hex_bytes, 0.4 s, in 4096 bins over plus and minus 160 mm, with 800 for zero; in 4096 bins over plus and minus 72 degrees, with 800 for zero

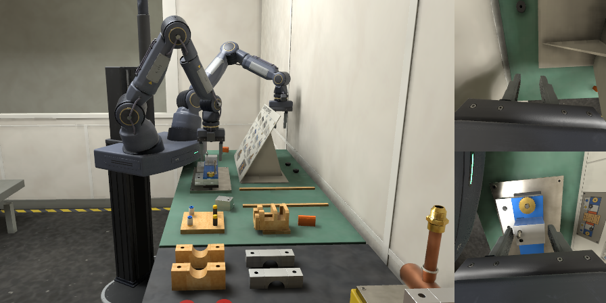R -66 372 1419, 0 100 0, 100 0 4, 64. L 256 287 1711, 0 100 0, -99 0 10, 35. Base. Camera 449, 0 24 97, 100 0 0

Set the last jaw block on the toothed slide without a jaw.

8057FB7B2800800800702800800800800800800AF5800800800
